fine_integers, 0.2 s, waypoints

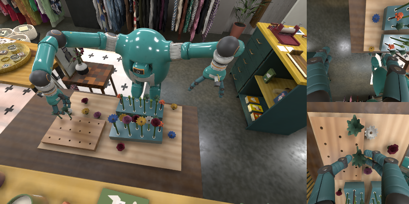R 577 -336 146, 0 0 -100, -99 -13 0, 28, tips 0 -22 145, 12 22 146, -12 24 146. L 426 395 324, 0 0 -100, 0 -100 0, 126, tips 0 75 145, 12 -74 147, -12 -74 147. Base. Camera 934 208 823, -61 -8 -79, -19 98 5
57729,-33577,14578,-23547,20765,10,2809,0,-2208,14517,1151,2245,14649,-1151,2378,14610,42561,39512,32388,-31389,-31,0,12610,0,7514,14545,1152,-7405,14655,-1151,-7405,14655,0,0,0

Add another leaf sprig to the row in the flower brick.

54949,-30628,15978,-23554,20783,28,1287,0,-1494,14319,1152,1737,14529,-1152,1832,14533,42577,39487,32377,-31389,-31,1,12610,0,7514,14544,1152,-7405,14655,-1152,-7405,14655,0,8,0
